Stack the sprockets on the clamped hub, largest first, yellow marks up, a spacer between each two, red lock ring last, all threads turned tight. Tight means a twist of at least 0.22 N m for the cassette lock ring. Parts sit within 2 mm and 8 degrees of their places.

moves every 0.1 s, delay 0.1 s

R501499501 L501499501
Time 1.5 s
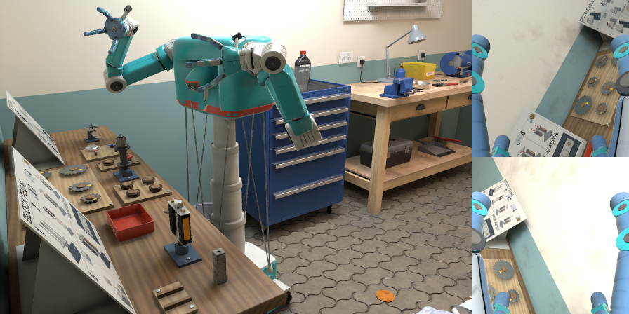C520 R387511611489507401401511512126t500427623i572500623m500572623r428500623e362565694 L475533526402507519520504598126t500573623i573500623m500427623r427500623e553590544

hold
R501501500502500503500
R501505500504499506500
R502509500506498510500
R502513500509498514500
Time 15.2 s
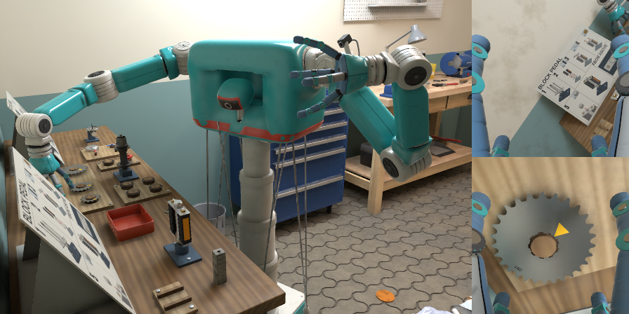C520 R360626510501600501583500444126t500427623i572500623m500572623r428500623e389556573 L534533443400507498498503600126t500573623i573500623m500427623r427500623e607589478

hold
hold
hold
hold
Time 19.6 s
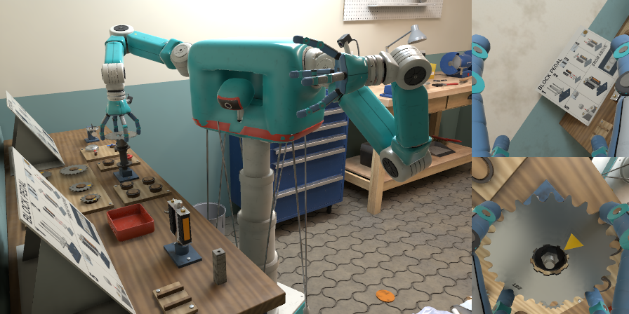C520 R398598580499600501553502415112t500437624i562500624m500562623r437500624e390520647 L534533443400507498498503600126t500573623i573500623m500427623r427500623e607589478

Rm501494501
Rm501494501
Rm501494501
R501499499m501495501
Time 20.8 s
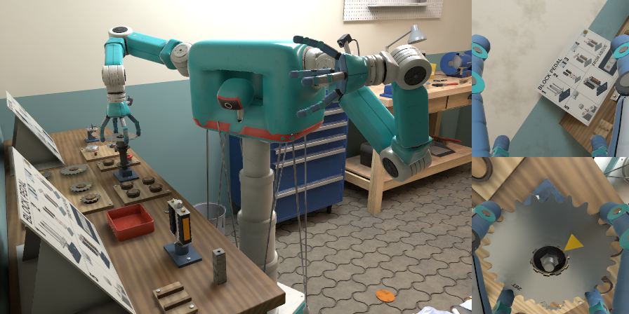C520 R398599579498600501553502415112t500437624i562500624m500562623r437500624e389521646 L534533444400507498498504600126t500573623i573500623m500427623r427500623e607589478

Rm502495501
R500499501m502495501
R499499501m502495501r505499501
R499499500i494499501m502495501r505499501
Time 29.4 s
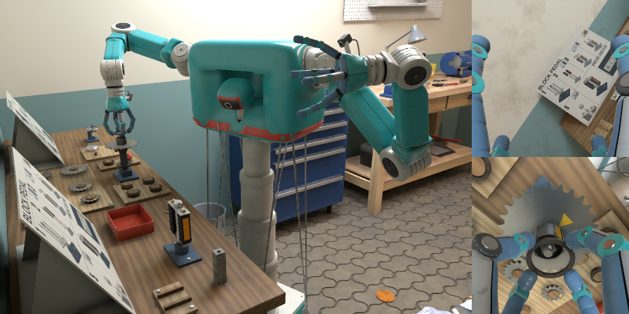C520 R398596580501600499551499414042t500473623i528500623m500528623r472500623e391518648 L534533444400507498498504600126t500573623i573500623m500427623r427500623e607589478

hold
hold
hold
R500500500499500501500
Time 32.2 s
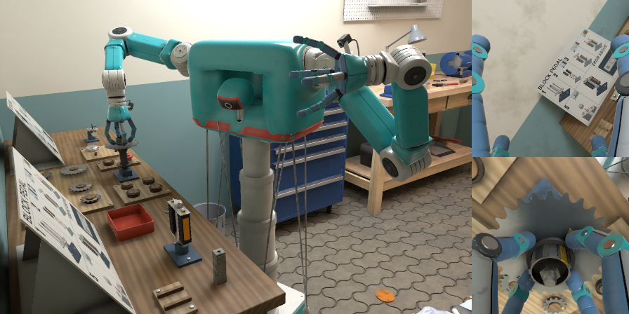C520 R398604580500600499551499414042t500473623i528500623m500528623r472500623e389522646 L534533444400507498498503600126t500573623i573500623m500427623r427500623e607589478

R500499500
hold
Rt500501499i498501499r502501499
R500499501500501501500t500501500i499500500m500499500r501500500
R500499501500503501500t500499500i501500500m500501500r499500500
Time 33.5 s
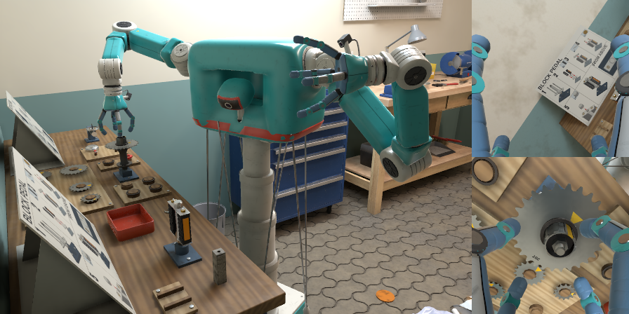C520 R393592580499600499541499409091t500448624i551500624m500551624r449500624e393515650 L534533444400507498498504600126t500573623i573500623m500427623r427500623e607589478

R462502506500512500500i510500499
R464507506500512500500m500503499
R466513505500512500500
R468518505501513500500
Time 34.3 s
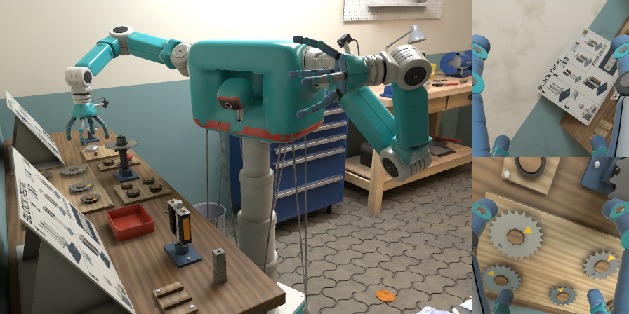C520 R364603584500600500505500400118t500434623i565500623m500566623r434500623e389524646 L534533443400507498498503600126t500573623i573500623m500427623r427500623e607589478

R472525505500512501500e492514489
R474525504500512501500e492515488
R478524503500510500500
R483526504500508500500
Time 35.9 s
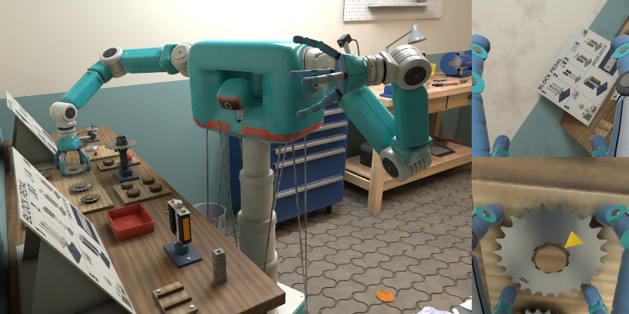C520 R347631585500600500483500401104t500441623i558500623m500558623r442500623e383541636 L534533443400507498498503600126t500573623i573500623m500427623r427500623e607590478

Rt500503500i495500500m500495500r505500500
Rt500503500i495500500m500495500r505500500
Rt500504500i499500500m500495500r501500500
Rt500504500m500501500
Rt500502500i495500500m500496500r505500500
hold
Rm500494501
hold
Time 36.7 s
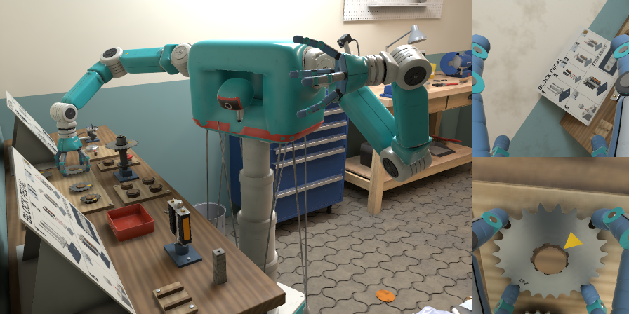C520 R347631586500600500483500401097t500444623i555500623m500554623r445500623e383541636 L534533443400507498498503600126t500573623i573500623m500427623r427500623e607590478

hold
Rt500501500i498500500m500498500r502500500
Rt500501500i500500501m500500499r500500501
Rt500499500i502500500m500502500r498500500
Rt500497500i503500500m500503500r497500500
Rt500496500i504500500m500504500r496500500
Rt500494500i506500500m500507500r494500500
Rt500496500
Rt500498500
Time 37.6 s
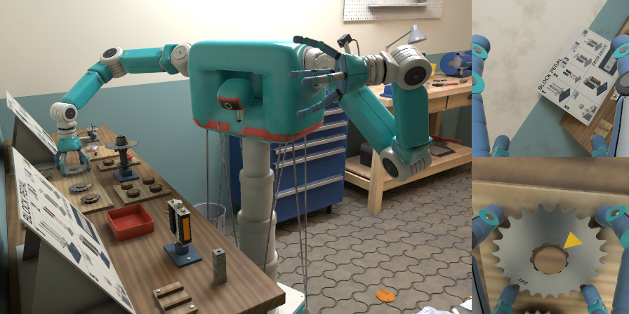C520 R347631586500600500483500401109t500438623i561500623m500560623r439500623e383541636 L534533444400507498498503600126t500573623i573500623m500427623r427500623e607590478

Rm500501500
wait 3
Rt500501500
hold
R501498501
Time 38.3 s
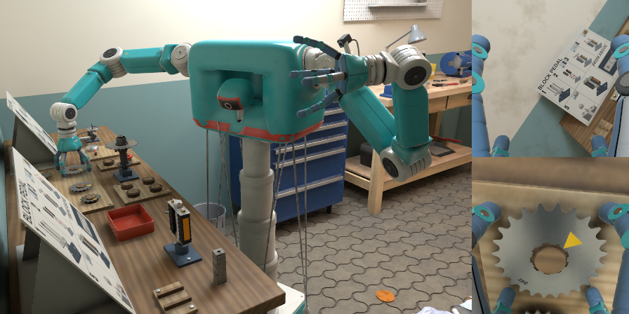C520 R347631586500600500483500401111t500438623i562500623m500562623r438500623e383541636 L534533444400507498498503600126t500573623i573500623m500427623r427500623e607590478

R501496501
R500495500
R500497500
hold
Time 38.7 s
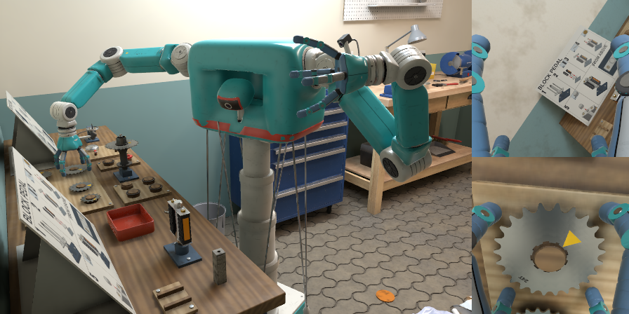C520 R347630586500600500483500401111t500438623i562500623m500562623r438500623e383540637 L534533443400507498498503600126t500573623i573500623m500427623r427500623e607590478

hold
hold
R500501501t500504500i496500500m500496500r504500500
R500502501t500505500i495500500r505500500
R500502501i495500500m500495500r505500500
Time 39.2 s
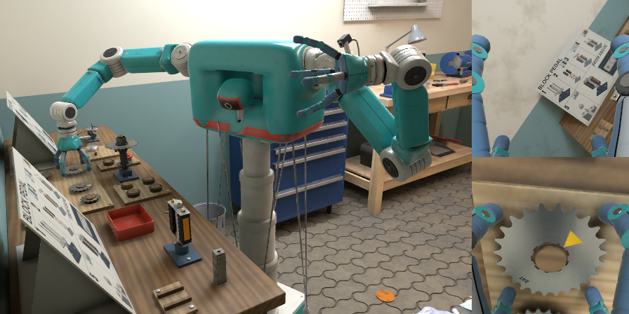C520 R347631586500600500483500401105t500441623i559500623m500560623r441500623e383541636 L534533444400507498498503600126t500573623i573500623m500427623r427500623e607590478

Rt500503500i495500500m500495500r505500500
Ri495500500m500495500r505500500
Rt500502500i495500500m500495500r505500500
Rt500503500i499500500m500499500r501500500
Rt500504500m500501500
Rt500501501i495500501m500496501r505500501
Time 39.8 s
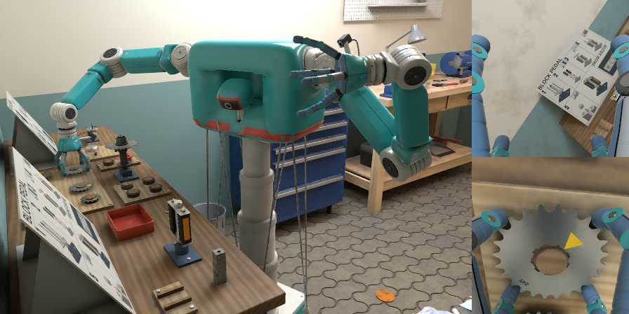C520 R347632586500600500483500401098t500445623i556500623m500556623r445500623e383541636 L534533444400507498498504600126t500573623i573500623m500427623r427500623e607590478

Ri494500501m500494501r506500501
hold
Rm500496500r505500500
Rt500502500
hold
R501497501
R502486500
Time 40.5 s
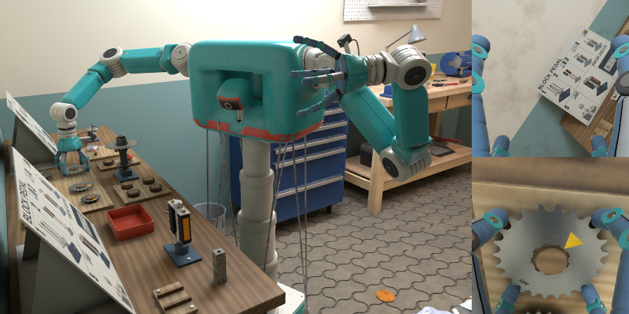C520 R347631586500600500483500401097t500445623i555500623m500555623r446500623e383541637 L534533444400507498498503600126t500573623i573500623m500427623r427500623e607590478

R505473499500498500500
R517461498500492500500m500496500
R530453496500486500500
R539449495500482500500
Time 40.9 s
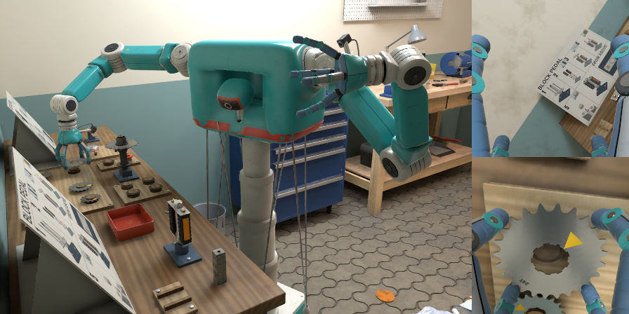C520 R352619585500600500491500400097t500444623i555500623m500554623r446500623e386531642 L534533443400507498498503600126t500573623i573500623m500427623r427500623e607590478

R543449494500480500500
R545451494500480500500
R547454494500480500500
R553465492500479500500
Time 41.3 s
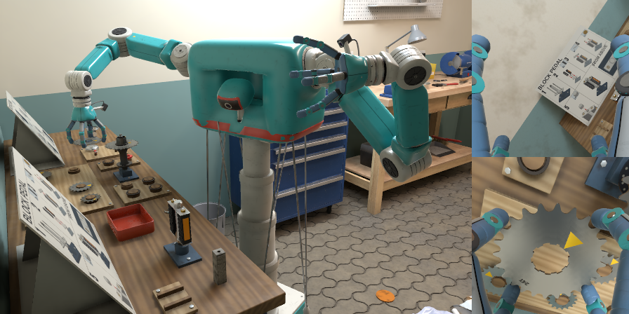C520 R371599583499600500520500402097t500444623i555500623m500554623r446500623e392518648 L534533444400507498498504600126t500573623i573500623m500427623r427500623e607590478

R559479492500480499500
R554496493500483499500
R543508494500487499500
R525514496500493499500
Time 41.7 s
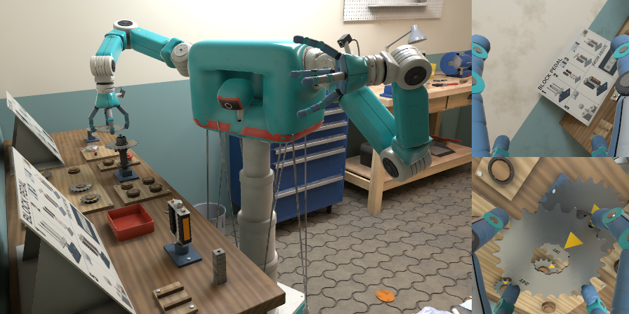C520 R394593580498600500546501411097t500444623i555500623m500554623r446500623e392517648 L534533444400507498498504600126t500573623i573500623m500427623r427500623e607590478

R509514498
R502509500
hold
hold
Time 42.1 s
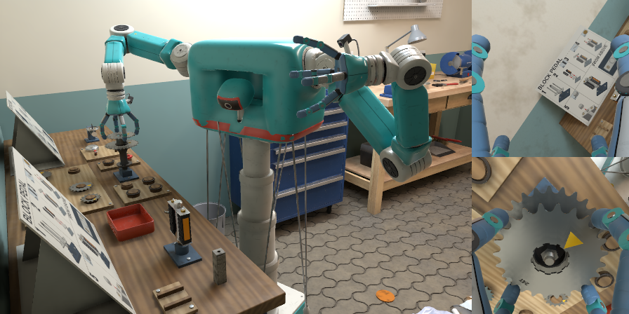C520 R398598579499600500549500413097t500444623i555500623m500554623r446500623e390520647 L534533444400507498498503600126t500573623i573500623m500427623r427500623e607590478

hold
R500499500
R500500500501500501500
R500501501
R500502500
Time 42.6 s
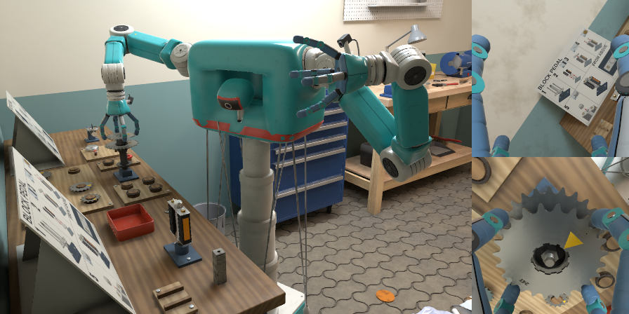C520 R398598579499600501549501413097t500444623i555500623m500554623r446500623e390520646 L534533444400507498498504600126t500573623i573500623m500427623r427500623e607589478

hold
R500500500
hold
R501499500
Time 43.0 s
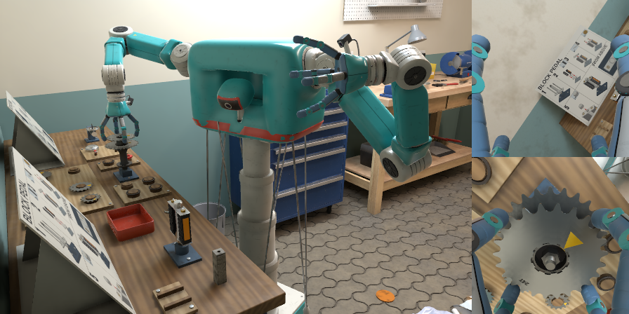C520 R398599579498600501549502413097t500444623i555500623m500554623r446500623e390521646 L534533444400507498498504600126t500573623i573500623m500427623r427500623e607589478

hold
R501499501
hold
R500498501
hold
R499499500
R500501500
R501502500
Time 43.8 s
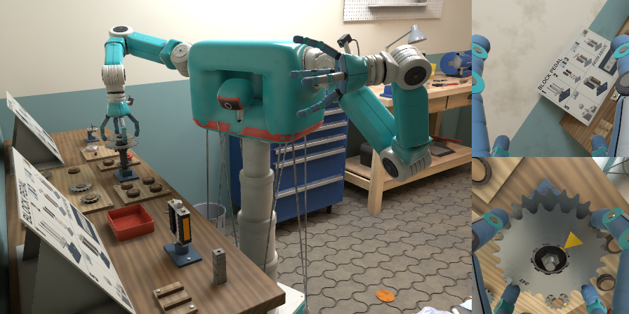C520 R398599579499600501549502413097t500444623i555500623m500554623r446500623e390521646 L534533444400507498498504600126t500573623i573500623m500427623r427500623e607590478

hold
hold
hold
R500502501
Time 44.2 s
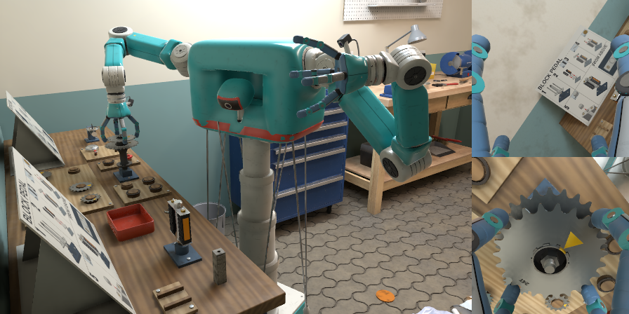C520 R398600579499600501549502413097t500444623i555500623m500554623r446500623e389521646 L534533444400507498498503600126t500573623i573500623m500427623r427500623e607590478

R500506501
R500508500
R500507500
hold
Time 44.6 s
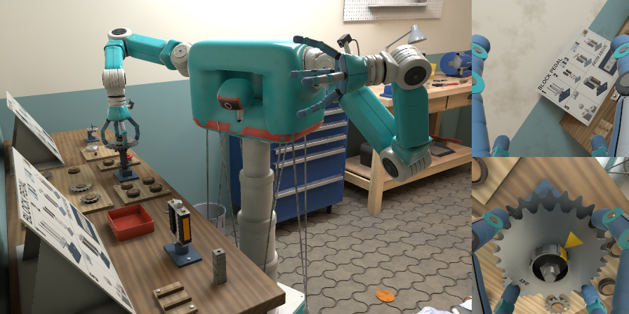C520 R398603579499600501549501413097t500444623i555500623m500554623r446500623e389523645 L534533444400507498498503600126t500573623i573500623m500427623r427500623e607590478

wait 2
R500499501t500501500i498500500m500498500r502500500
Rt500501500i500500501m500500501r500500501
Rt500498500i502500500m500502500r499500500
R501499500t500497500i503500500m500503500r497500500
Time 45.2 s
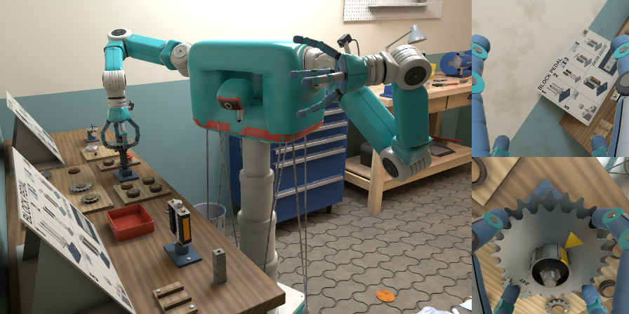C520 R398604580499600501549501413098t500444623i556500624m500555623r445500623e389523646 L534533444400507498498504600126t500573623i573500623m500427623r427500623e607589478

Rt500495500i504500500m500504500r496500500
Rt500495500i504500500m500505500r494500500
Rt500497500r496500500
hold
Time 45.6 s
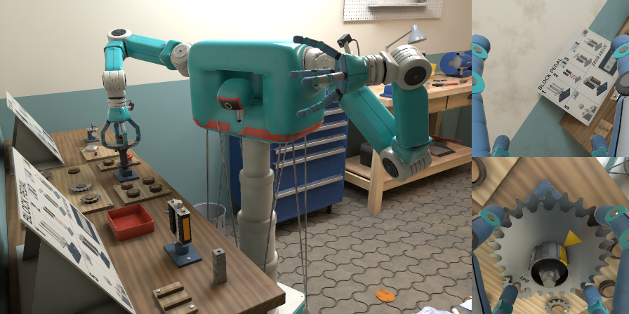C520 R398604579499600501549502413107t500439623i560500624m500560623r440500623e389523645 L534533444400507498498503600126t500573623i573500623m500427623r427500623e607590478

hold
hold
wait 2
R500488501t500510500i493500500m500492500r508500500
R501476499t500513500i490500500m500489500r511500500
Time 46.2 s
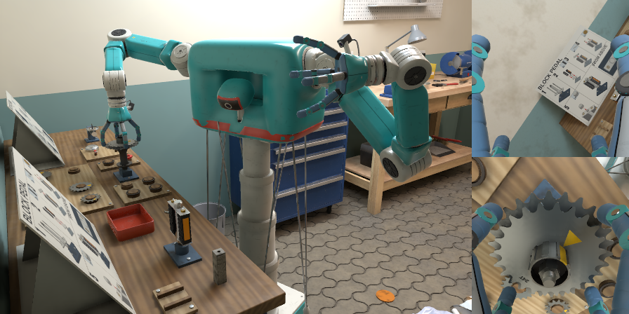C520 R398602580499600501549501413105t500441624i559500624m500559623r441500623e389522646 L534533444400507498498503600126t500573623i573500623m500427623r427500623e607590478

R508470492i490500500m500489500r511500500
R516471481t500506500i490500500m500489500r511500500
R525480467500499499500t500503500i489500500m500489500r512500500e480516468
R534493457t500504500i489500500m500490500r510500500
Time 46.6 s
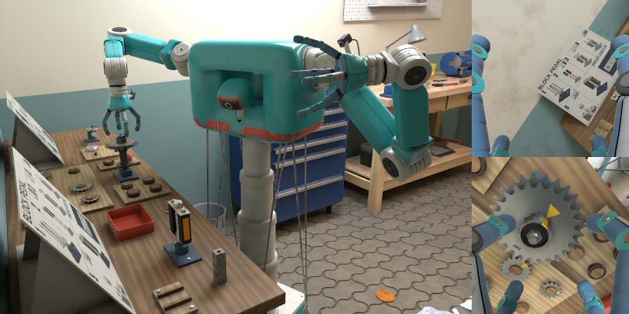C520 R404591572499600501550501413080t500452624i546500624m500545623r455500623e386524639 L534533444400507498498504600126t500573623i573500623m500427623r427500623e607589478

R539509457t500506500i496500500m500495500r505500500
R540524465499500500500t500507500i496500500m500496500r503500500
R534540482t500500499i494500499m500495499r505500499
R525552496499499499500t500504499i488500498m500489498r511500498
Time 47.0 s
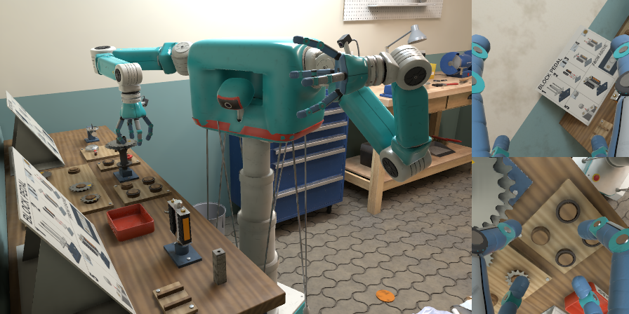C520 R420601558499600501550501413067t500458623i539500624m500539623r461500623e379541616 L534533443400507498498503600126t500573623i573500623m500427623r427500623e607589479

R515552501t500502500i497500500m500498500r502500500
R508547500t500508499i494500499m500494499r506500499
R503537499t500501501i505500501m500505501r495500501
R501526500
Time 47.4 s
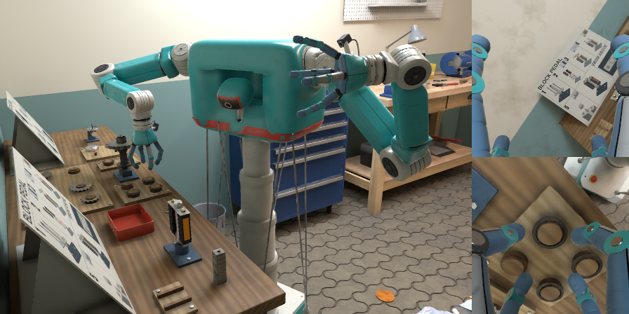C520 R424621557500600500551500414057t500463623i533500623m500533622r467500622e381556614 L534533443400507498498503600126t500573623i573500623m500427623r427500623e607589479

R501513501
R500504501i503500500
hold
hold
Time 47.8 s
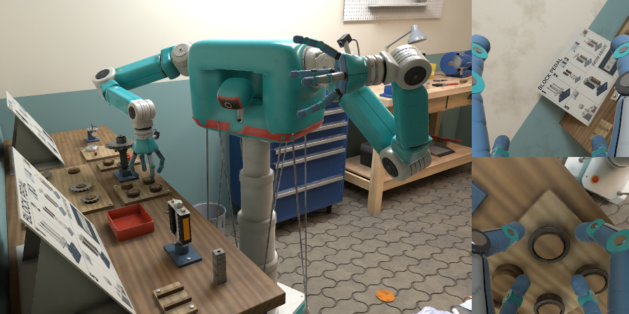C520 R424625557500600500551500414064t500461624i538500623m500538623r462500623e381558614 L534533443400507498498504600126t500573623i573500623m500427623r427500623e607589479

R500505501t500505500i495500500m500496500r504500500
R499512502t500506500m500495500r505500500
R499513501t500506500i495500500m500495500r505500500
R500510501t500507500i494500500m500495500r505500500
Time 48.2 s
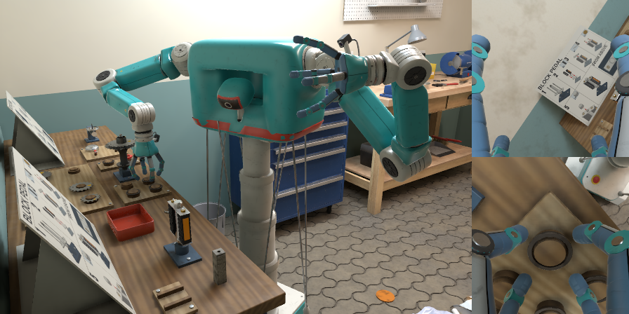C520 R424629557500600500550500414055t500466624i534500623m500534623r466500623e382560614 L534533444400507498498504600126t500573623i573500623m500427623r427500623e607589479

Rt500507500i494500500m500495500r505500500
R500501501t500507499i494500500m500495500r505500500
R500499500t500507499i494500500m500495500r505500500
Rt500506500i494500500m500494500r505500500
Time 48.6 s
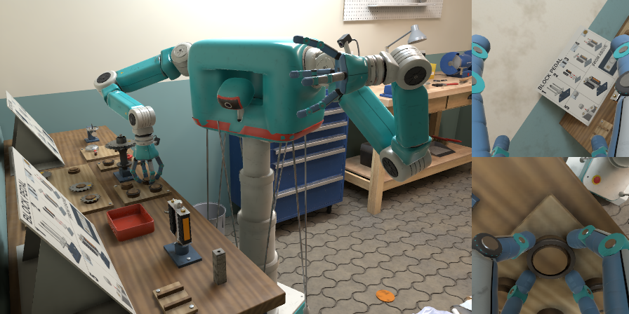C520 R424631558500600500551500414043t500474623i528500624m500530624r471500623e382561614 L534533444400507498498503600126t500573623i573500623m500427623r427500623e607589479

Rt500501500i497500500m500499500r501500500
Rt500502498i496500498m500495498r504500498
Rt500503498
Ri497500499r504500499
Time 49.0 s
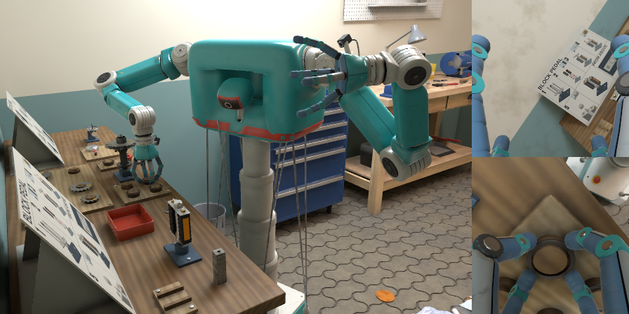C520 R424631557500600500550500414042t500474623i527500623m500529623r472500623e382561614 L534533444400507498498503600126t500573623i573500623m500427623r427500623e607589479

Rm500496499
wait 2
R500485501
R499470502
R494453504
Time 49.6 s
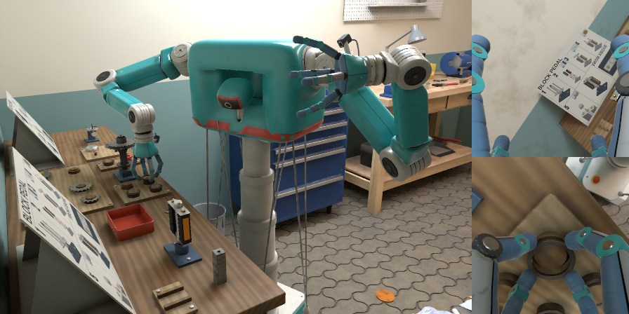C520 R423625558500600500551500414042t500474623i527500624m500529623r472500623e381558615 L534533443400507498498503600126t500573623i573500623m500427623r427500623e607589479

R489441507e492455512
R481435506
R473436507499500500500
R465451522
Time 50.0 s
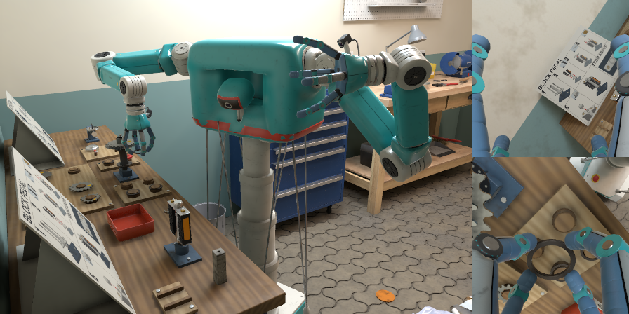C520 R416599560499600499551500414042t500474623i527500624m500529623r472500623e379537623 L534533443400507498498503600126t500573623i573500623m500427623r427500623e607589479

R459469539
R461488547
R468502543
R480512527
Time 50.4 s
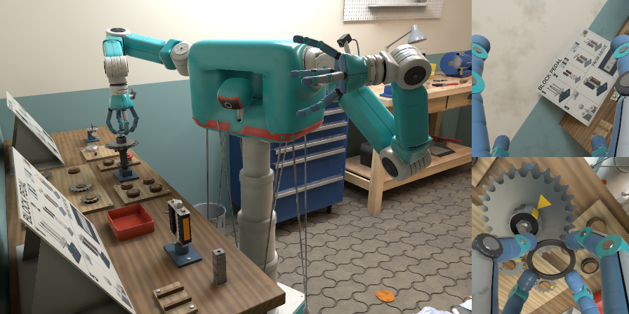C520 R400593577500600499550499414042t500474623i527500624m500529623r472500623e390518646 L534533444400507498498504600126t500573623i573500623m500427623r427500623e607589478

R492515511
R498511502
hold
hold
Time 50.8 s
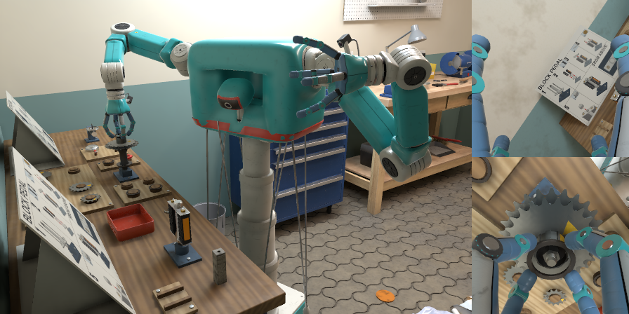C520 R398597580500600499551499414042t500474623i527500624m500529623r472500623e391518648 L534533443400507498498503600126t500573623i573500623m500427623r427500623e607589478

hold
R500500501
R500501501499499500500
R501501501
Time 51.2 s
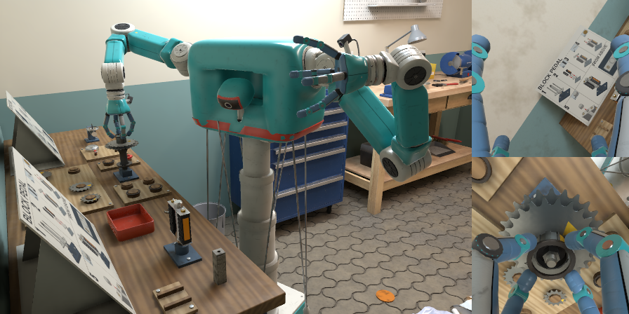C520 R398598580500600498551499414042t500474623i527500624m500529623r472500623e391518648 L534533443400507498498503600126t500573623i573500623m500427623r427500623e607589479

R501501501500500500500
R500501500
hold
hold
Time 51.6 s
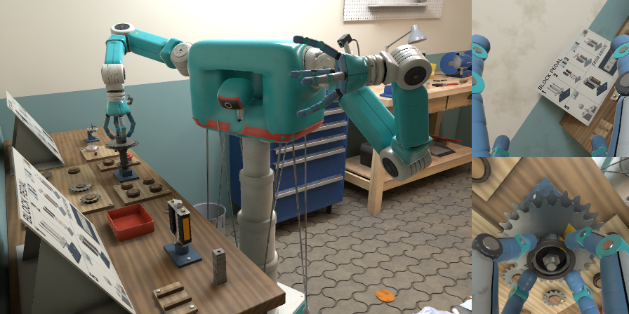C520 R398598580500600498551499414042t500474623i527500624m500529623r472500623e391518648 L534533444400507498498503600126t500573623i573500623m500427623r427500623e607589478

R502499500
R502499501
hold
R499499501
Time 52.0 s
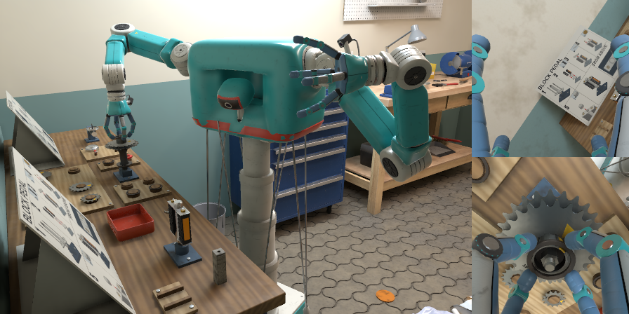C520 R398599580500600498551499414042t500474623i527500624m500529623r472500623e391518648 L534533444400507498498504600126t500573623i573500623m500427623r427500623e607589478

R499499501
hold
R500499499
R500501499
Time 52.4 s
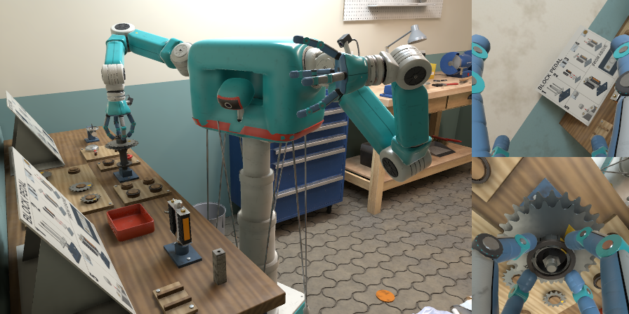C520 R398599580500600498551499414042t500474623i527500624m500529623r472500623e391518648 L534533444400507498498504600126t500573623i573500623m500427623r427500623e607589478

R501502500
R501501501
hold
hold
R500504500
